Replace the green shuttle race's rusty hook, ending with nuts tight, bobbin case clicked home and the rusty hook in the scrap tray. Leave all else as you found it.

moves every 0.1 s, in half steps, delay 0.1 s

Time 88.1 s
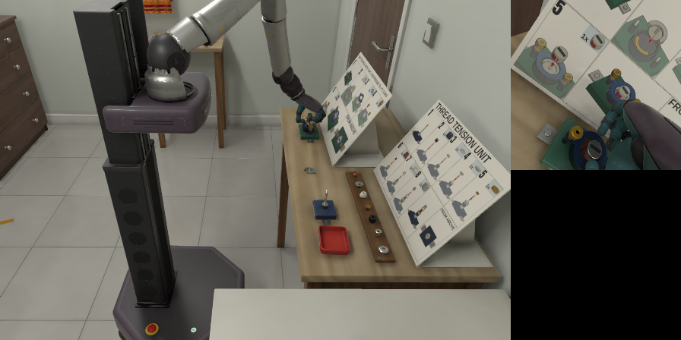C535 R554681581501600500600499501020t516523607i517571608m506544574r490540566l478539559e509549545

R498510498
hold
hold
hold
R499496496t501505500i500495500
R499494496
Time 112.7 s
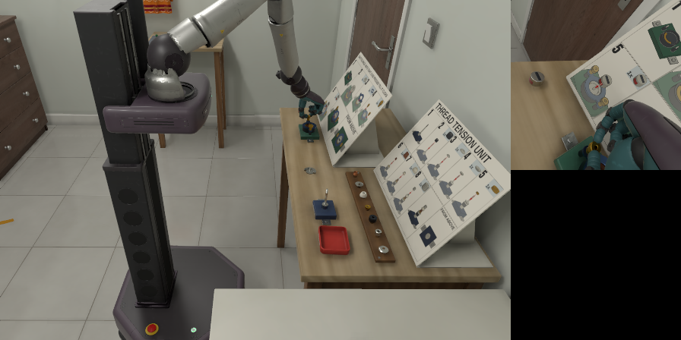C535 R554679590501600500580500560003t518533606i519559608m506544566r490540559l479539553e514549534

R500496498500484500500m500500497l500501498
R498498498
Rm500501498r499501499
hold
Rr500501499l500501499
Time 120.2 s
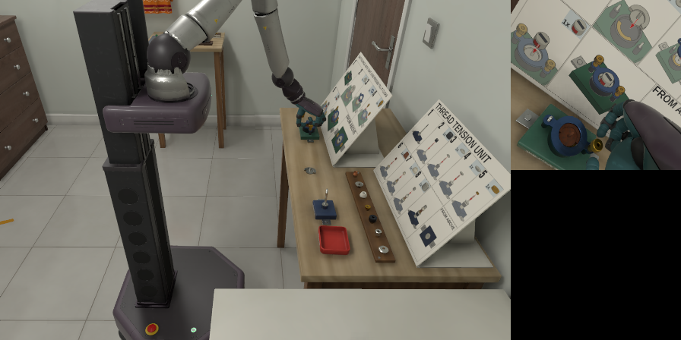C535 R552680572500600500600500501016t517525606i517568607m506544574r490540566l478539559e499545554

R477498519
R472496515
R470494504
R468494494
R474494482
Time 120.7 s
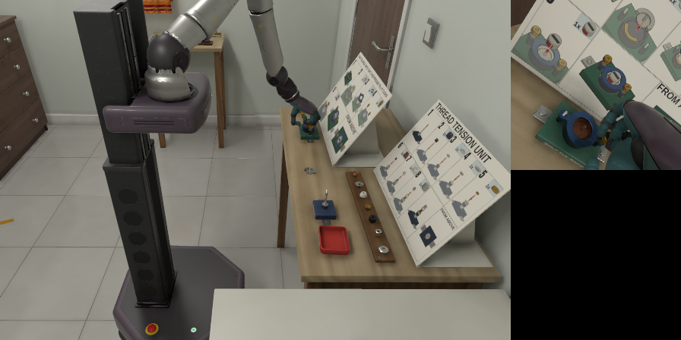C535 R547680575500600500600500500016t517525606i517569608m506544574r490540566l478539559e497545557

R481494473
R491498465i499498500
R501502461
R514506465i498501501
R521508472
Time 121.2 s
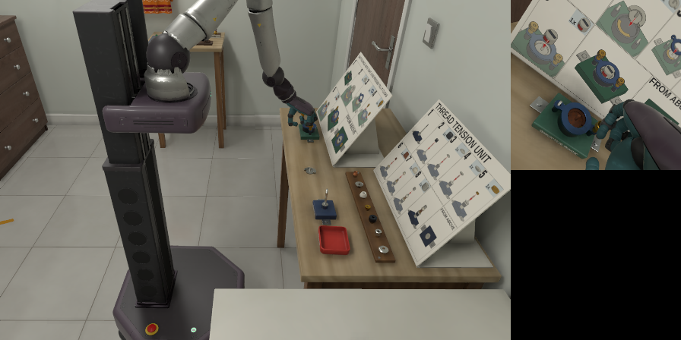C535 R546679570501600500600499501015t517525606i518566606m506544574r490540566l478539559e498542553

R526508487i498503502
R529508501i498504502
R523502516
R517498525
R504498530
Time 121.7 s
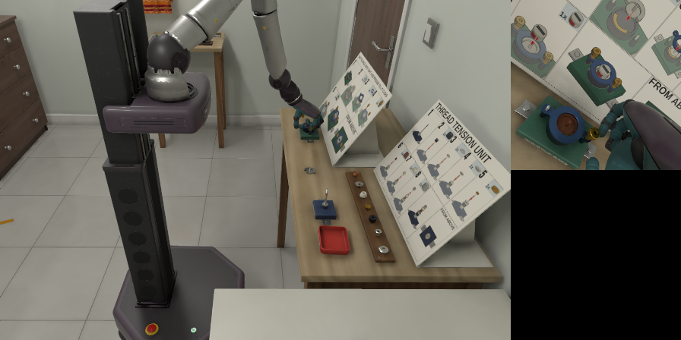C535 R551680570500600500600500500017t517525606i517570609m506544574r490540566l478539559e499545554

R493498530
R482498524i499498499
R474496515
R470494504
R470492493i499498499
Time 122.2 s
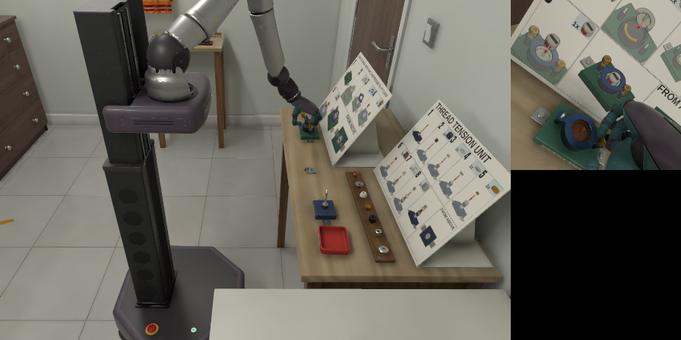C535 R548680575500600500600500500017t517525606i517570608m506544574r490540566l478539559e496545557

R474494482
R481496473i499498499
R491498465
R501502459i499499500
R514506465i499500501
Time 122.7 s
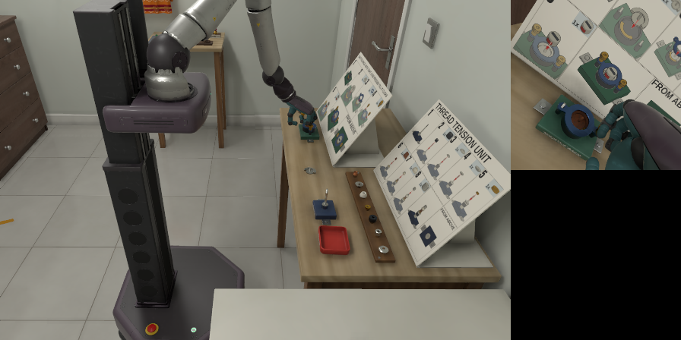C535 R545679571500600500600499501015t517525606i518566606m506544574r490540566l478539559e497542554

R521508472i499501502
R526508487i498502502
R527506503i498503502
R523502516
R517498525i499502500
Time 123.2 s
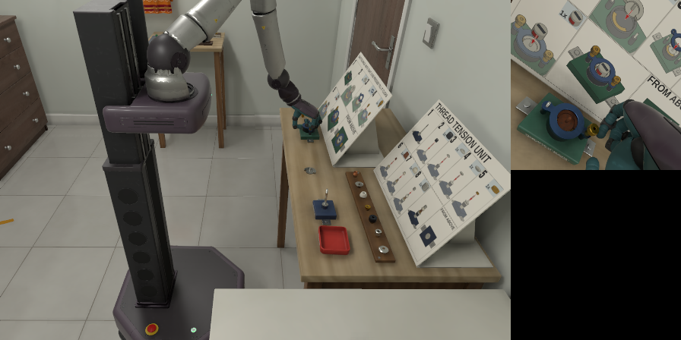C535 R550680569500600500600500500016t517525606i517569609m506544574r490540566l478539559e499544553

R506498529
R493498530
R482498524
R475496517
R470494504i499498499
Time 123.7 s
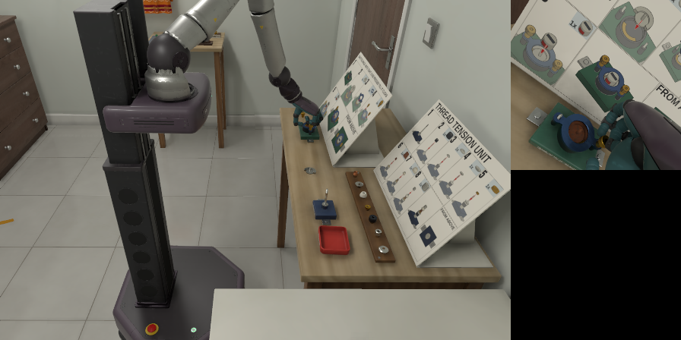C535 R549680575500600500600500500017t517525606i517571609m506544574r490540566l478539559e496545557

R470492493i500497499
R474492482i500497499
R481494473
R491498465
R501502461
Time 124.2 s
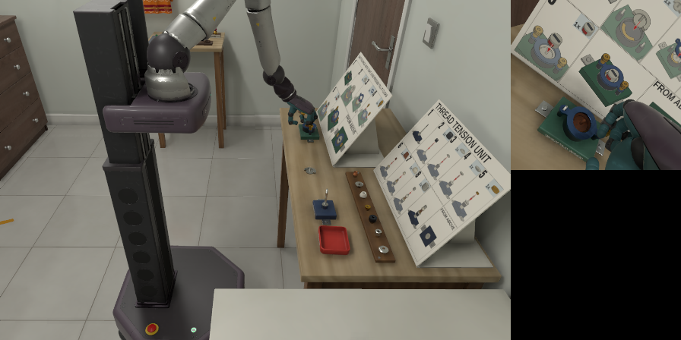C535 R545678573500600500600500501015t517525606i517567607m506544574r490540566l478539559e496542556

R514506465
R521508472i499502501
R526508487
R527506503i498503501
R523500516i499502501
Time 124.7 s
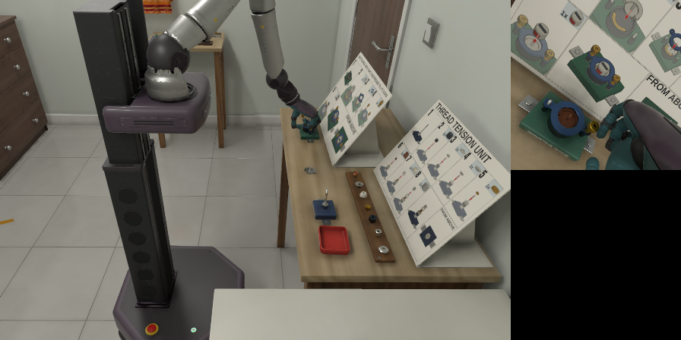C535 R549680568500600500600500500016t517525606i517568607m506544574r490540566l478539559e499544553

R517498525
R506498529
R493498530
R482498524
R475496517
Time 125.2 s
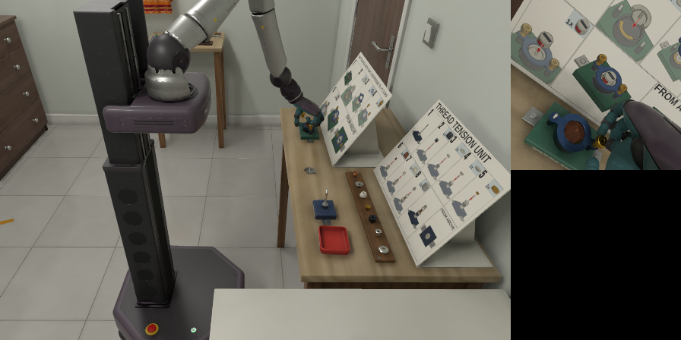C535 R550680574500600500600500500017t517525606i517571609m506544574r490540566l478539559e496545557

R470494504i499498499
R470492493i500497499
R474494482
R481496473
R491498465
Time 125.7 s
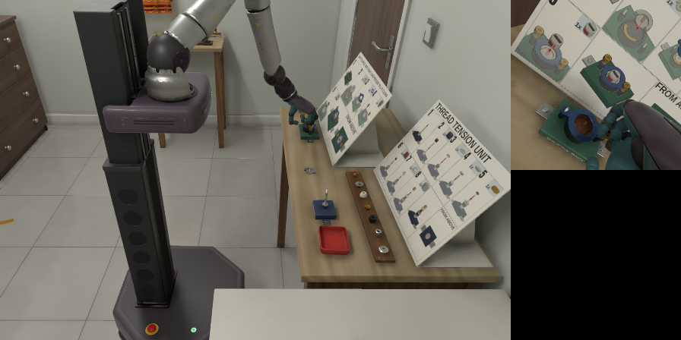C535 R545679574500600500600500501016t517525606i517568607m506544574r490540566l478539559e495543557

R501502461
R513504463
R523506471i499502501
R526508487i498503501
R529506503
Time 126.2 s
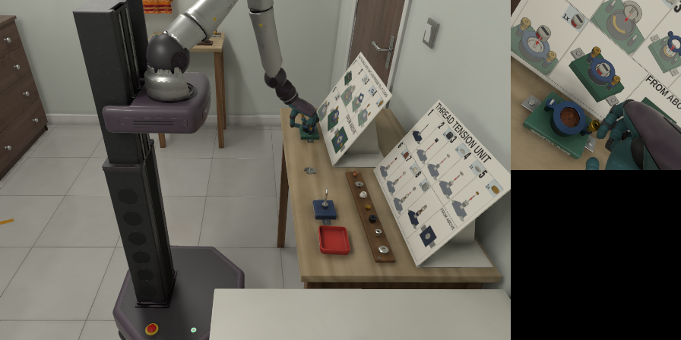C535 R548679568500600500600500500015t517525606i517567607m506544574r490540566l478539559e498543553

R523502516i499502501
R519498523
R518496519
R520494510
R516494501
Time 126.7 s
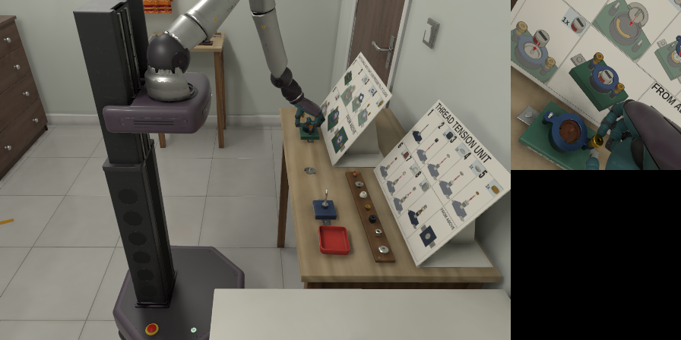C535 R553680572500600500600500500017t517525606i517570608m506544574r490540566l478539559e497545556

Ri500499499
hold
hold
hold
R489502498
R480504502
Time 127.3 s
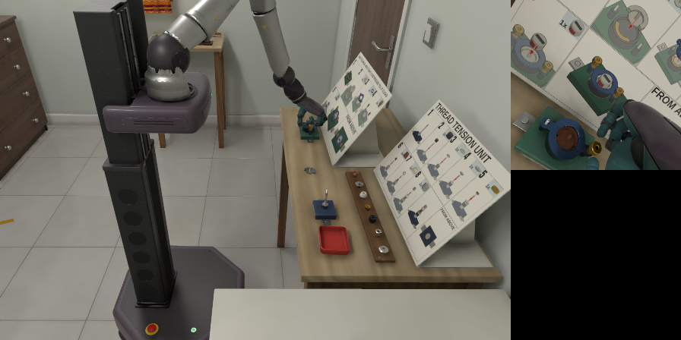C535 R554679572500600500600500500016t517525606i517569607m506544574r490540566l478539559e497545556

R477504508
R477502517
R477498519
R474496515i500499500
R471494506
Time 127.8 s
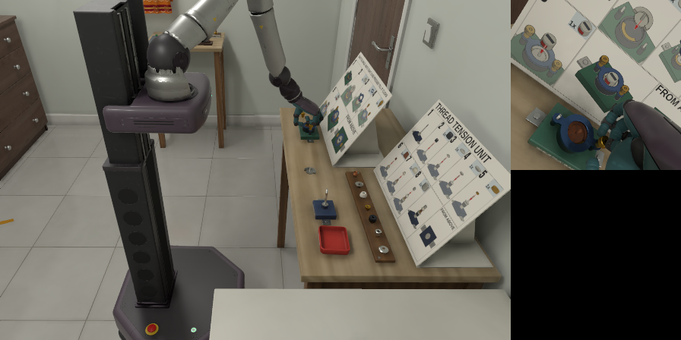C535 R549680575500600500600500500017t517525606i517570608m506544574r490540566l478539559e495545559

R468492494i500498500
R474494482i500498500
R481496473498500500500
R491498465
R501502459
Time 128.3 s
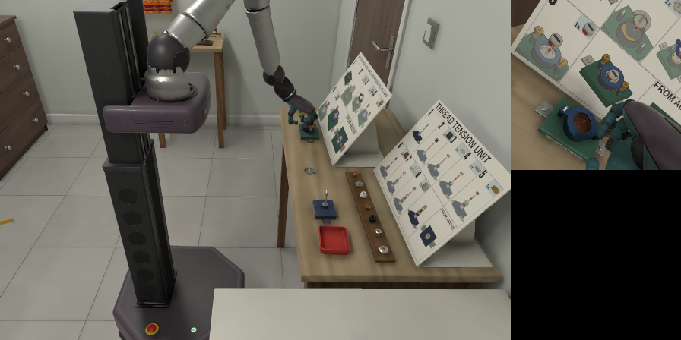C535 R545678574500600500600500501016t517525606i518567607m506544574r490540566l478539559e494543558

R513506461500502500500
R523508471
R526508487i499503502
R527506503i499504501
R523502516
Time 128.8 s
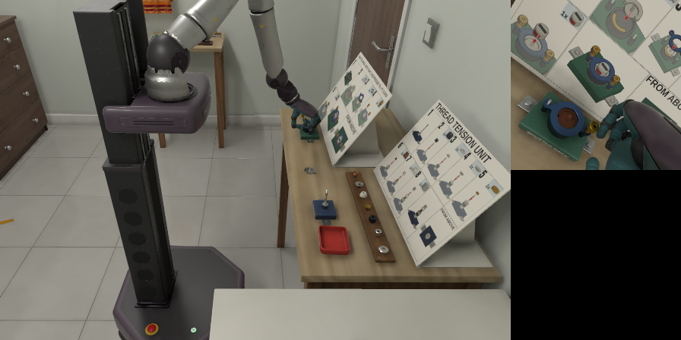C535 R549680568500600499600500500016t517525606i517568608m506544574r490540566l478539559e498544555

R517500525
R506498529
R493498530
R482496524i500499500
R474496515i500498500
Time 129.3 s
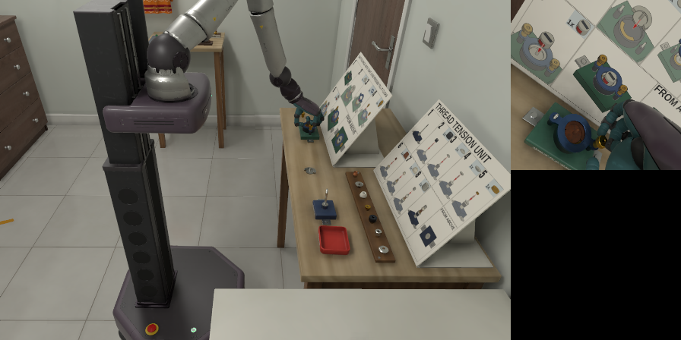C535 R550680574500600500600500500017t517525606i517570608m506544574r490540566l478539559e495545559

R472494503
R470494493i500498499
R476494482i500498499
R480496471
R491498465
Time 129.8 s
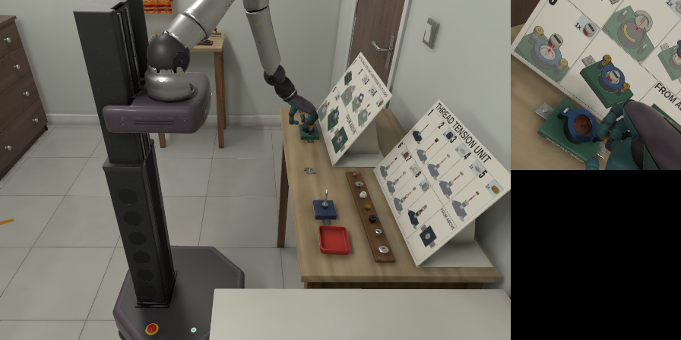C535 R545679574501600500600499501016t517525606i518568607m506544574r490540566l478539559e493543559

R501502459
R512504465
R521506472i499503502
R526508487
R527506503i499503502
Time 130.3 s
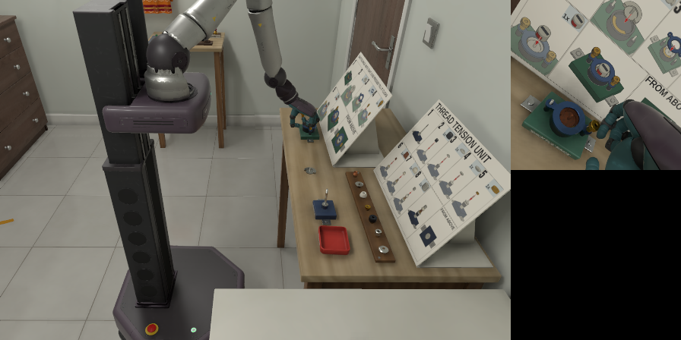C535 R548679568500600500600500500016t517525606i517568608m506544574r490540566l478539559e497543555

R521502516
R517498523
R518496519
R520496510
R516496501i500499499
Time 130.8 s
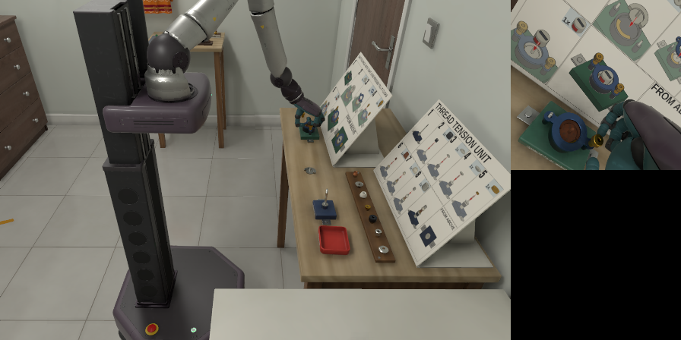C535 R552680572500600500600500500017t517525606i517570609m506544574r490540566l478539559e496545557

R510496498i500499499
hold
hold
hold
R487500498
R480502500
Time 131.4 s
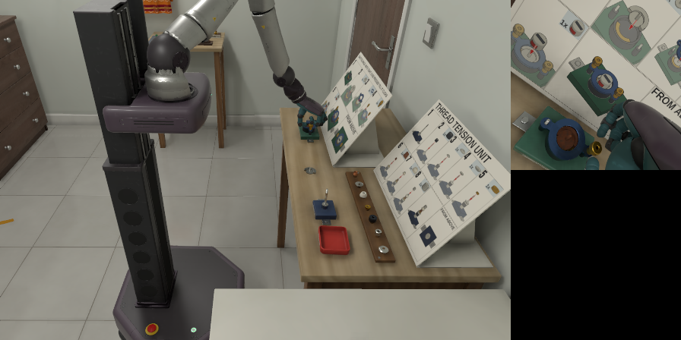C535 R554679572500600500600500500016t517525606i517569608m506544574r490540566l478539559e496545558

R475502509
R477502517
R477498519
R474498515
R470494504
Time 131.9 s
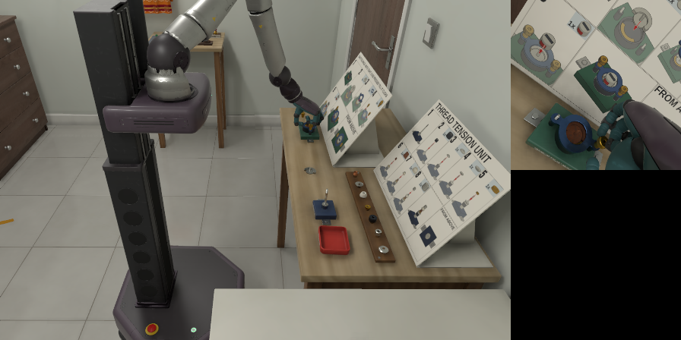C535 R550680574500600500600500500017t517525606i517570608m506544574r490540566l478539559e494545560

R468492494i500497499
R474492480502500500500
R480496471
R493500465i500499500
R503502463
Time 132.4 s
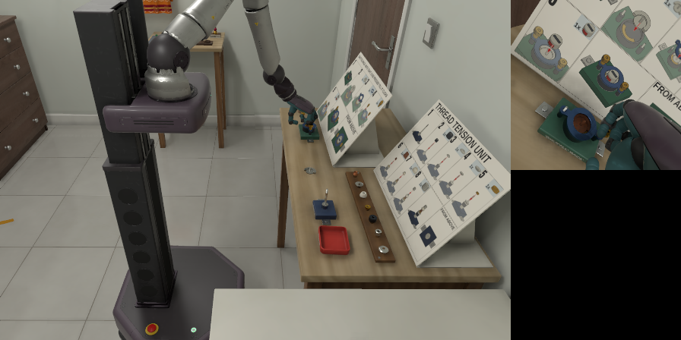C535 R545678574501600500600499501016t517525606i517567607m506544574r490540566l478539559e493543558

R514506467
R522508474i499503502
R526508487
R527508503i499504503
R524504518
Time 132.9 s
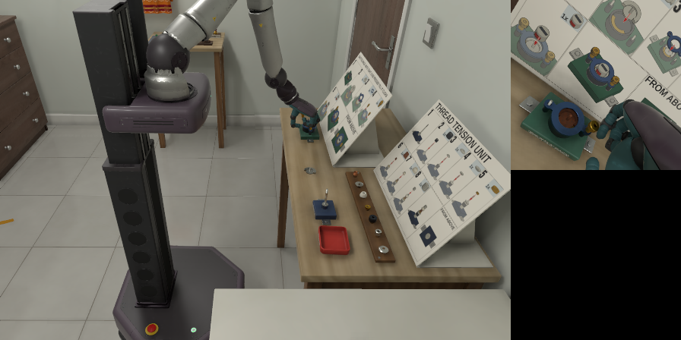C535 R548679568500600500600500501015t517525606i517567608m506544574r490540566l478539559e497544555

R517500525i499502501
R504498530i500501500
R491498530
R482496522i500499499
R474494513i500498499
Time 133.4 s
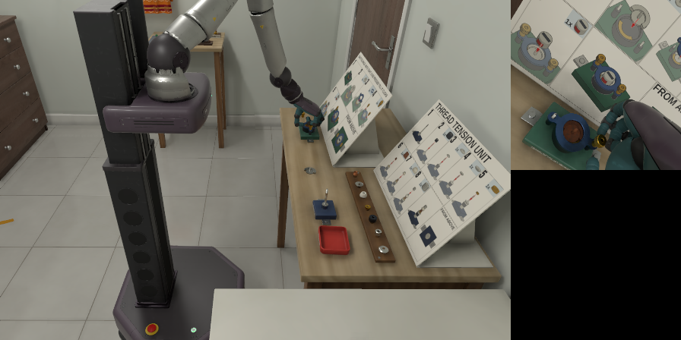C535 R550680574500600500600500501017t517525606i517571609m506544574r490540566l478539559e494545559

R470494502
R470494491i500497499
R476494480
R482496471i500497499
R493498463i500498499
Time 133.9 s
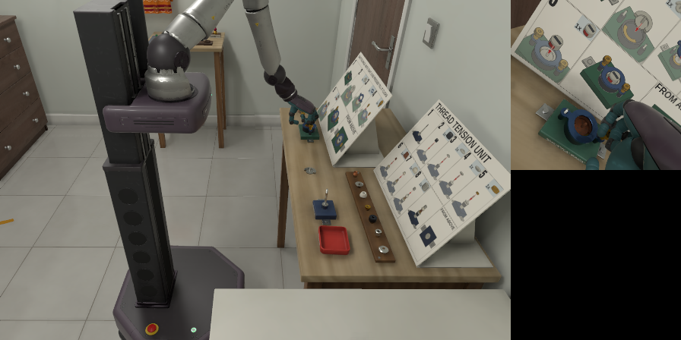C535 R545678575501600500600499501016t517525606i517569608m506544574r490540566l478539559e493543559

R505502460
R516506466
R524508475i499502502
R527508491i499503502
R527506505i499504502
